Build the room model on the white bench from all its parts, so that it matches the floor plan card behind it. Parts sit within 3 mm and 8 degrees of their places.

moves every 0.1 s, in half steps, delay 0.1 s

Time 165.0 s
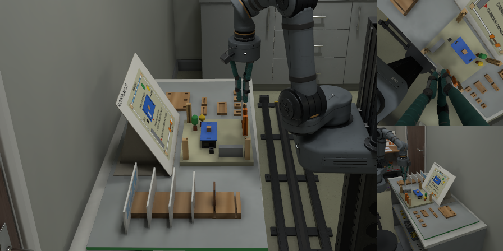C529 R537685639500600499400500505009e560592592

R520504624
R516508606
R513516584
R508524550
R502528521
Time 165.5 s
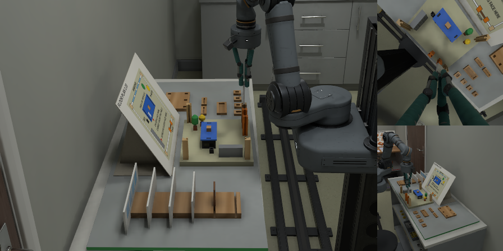C529 R541687667500600499400500505009e554597613

R499518504
R500506500
hold
hold
R501502498
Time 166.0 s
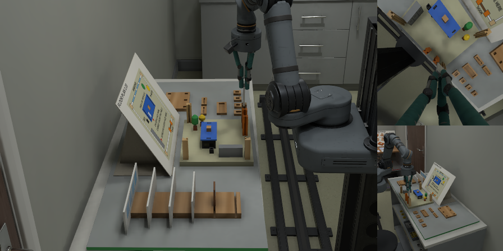C529 R541690668500600500400500505009e554598614

R504506498
R504508498
R503510500
R500512500
R500512500
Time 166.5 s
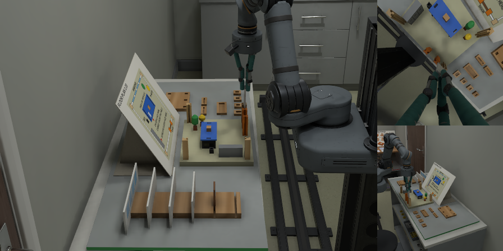C529 R542693668500600500400500505009e554598614

R501510498
R500508500
hold
R500500500
hold
hold
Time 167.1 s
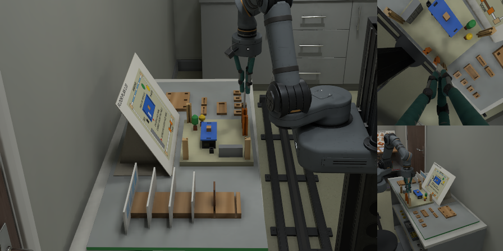C529 R542694668500600500400500505009e554598614

hold
hold
R499500502
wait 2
R501512498499500502500
R501528498
R500544500
R500552500500502500500
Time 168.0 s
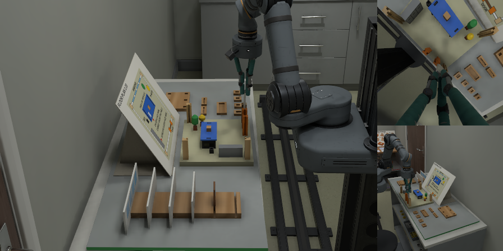C529 R542697668499600499400499505009e554599616

R500548500
R500536500e502516507
R500520500
hold
hold
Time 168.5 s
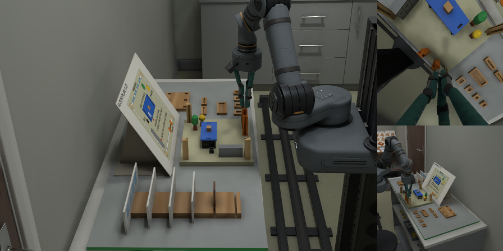C529 R542708668499600499400499506009e554603620

hold
R500500500500500500512
hold
hold
hold
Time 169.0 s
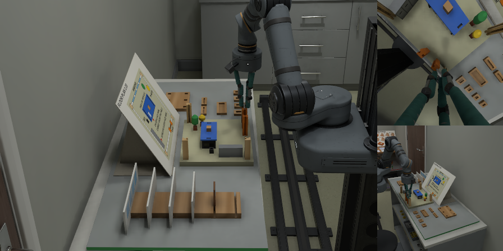C529 R542708668499600499400499506018e554603619

hold
hold
hold
hold
R499486494
R495474484500500500506
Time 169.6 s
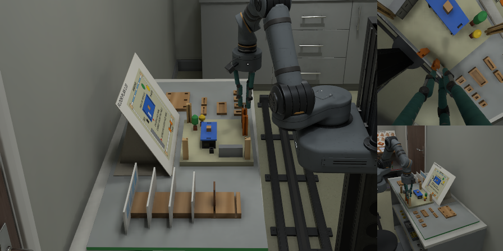C529 R542707668499600499400499506021e554603619

R488474456
R479482427
R472492400
R467498383
R466498378
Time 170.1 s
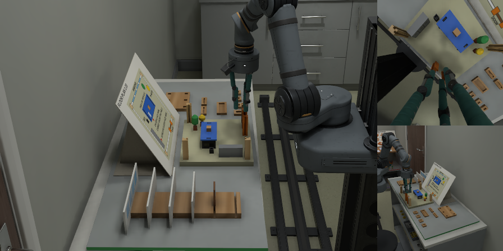C529 R536703646499600500400499506027e556597601

R466498378
R466500378
R464500377
R464500377498498499500
R464500377
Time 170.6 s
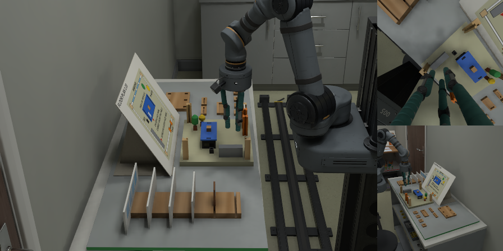C529 R526703613500600501400500505027e561593581

R464500377
R464500377
R464500377
R464500377
R463500375
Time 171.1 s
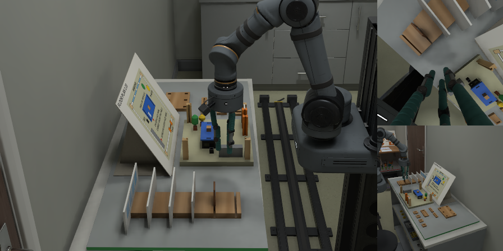C529 R517703580500600501400500505027e563593569

R465502379e486518458
R467506393
R474512414
R482522447
R489528477
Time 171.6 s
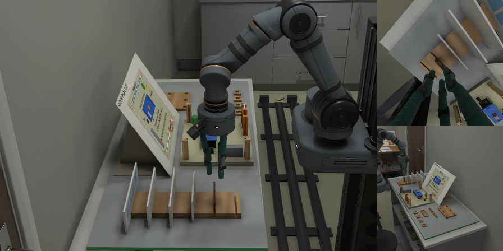C529 R510706555500600501400500505027e558598559

R495518494
hold
hold
hold
hold
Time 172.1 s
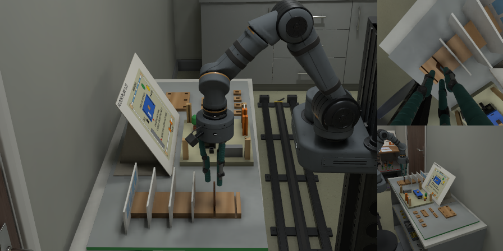C529 R509708554500600500400500505027e556599559

R499514502
R500526503
R500530503
R500526500
R500516500
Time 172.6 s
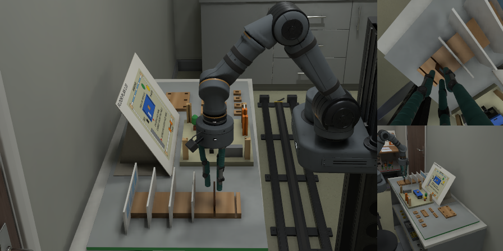C529 R509714554500600500400500505027e553601559

hold
R500500500
R500500500500500500472
hold
hold
hold
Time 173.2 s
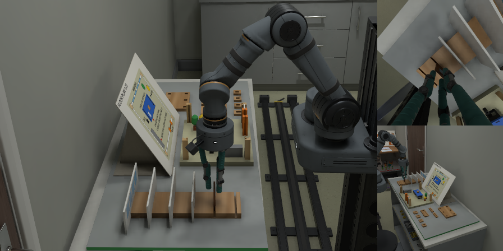C529 R509714554500600500400500505016e553601559

hold
hold
hold
hold
hold
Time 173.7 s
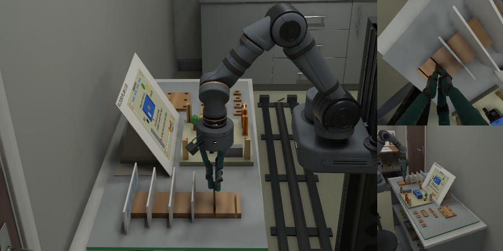C529 R509714554500600500400500505010e553601559

hold
R500480500
R500458500
R502442504
R503434510
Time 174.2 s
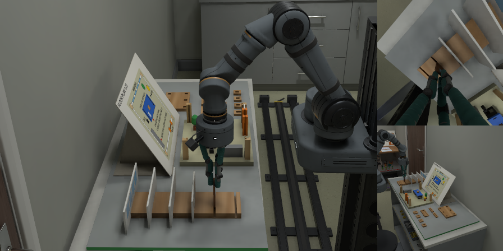C529 R509710554500600500400500505009e555599559

R506434519
R509442532
R513448547
R518454560
R524462572
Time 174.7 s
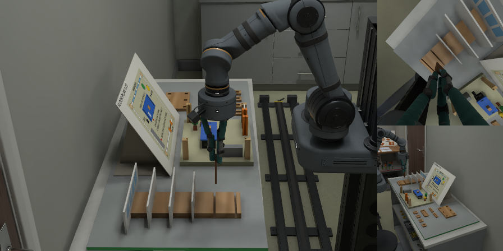C529 R511692563499600499400499505009e567593564

R527470582
R528478590
R529484599501500498500
R533490607
R536496616
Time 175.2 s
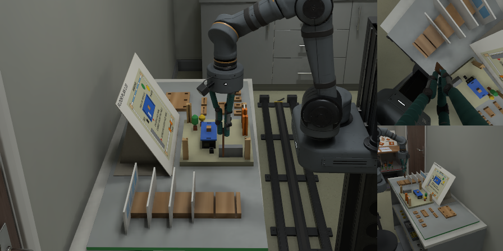C529 R519685586499600499400499505009e572590569

R536500619
R536502619
R539502619
R539502619
R538500620e469508559
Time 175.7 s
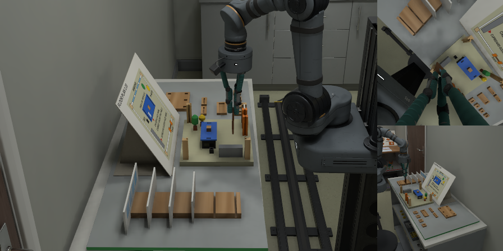C529 R528685614499600499400499505009e567590576

R536500619
R538502617
R534504612
R530510594
R524516572
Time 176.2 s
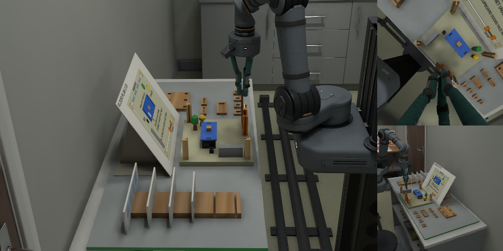C529 R539685648500600498400500505009e558593598

R512524541
R504526515
R500518503
hold
hold
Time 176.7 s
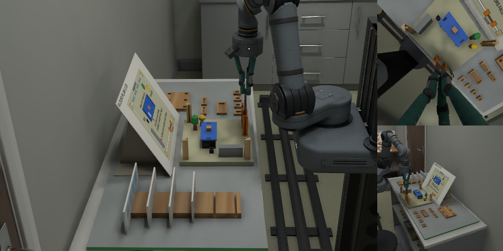C529 R541690656500600499400500505009e557595604

hold
R500502500
R500506500
R502508501
R500510500
R500510500
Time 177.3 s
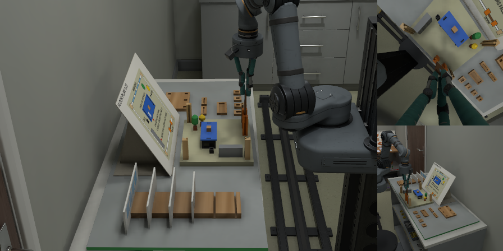C529 R541692656500600499400500505009e557595604

R500512500
R500512500
hold
R500502500
hold
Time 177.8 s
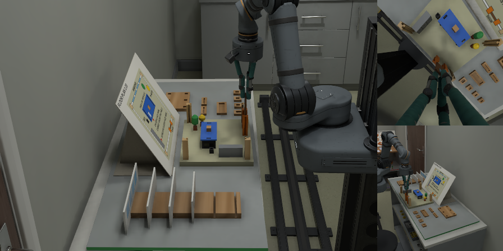C529 R541694656500600499400500505009e557595605

hold
R498514499500502500500
R498530499
R500544500
R500554500
R500550500
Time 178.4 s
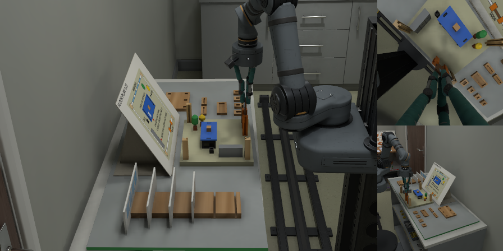C529 R541702656500600499400500506009e556598609

R500536500
R500518500
R500506500
hold
hold
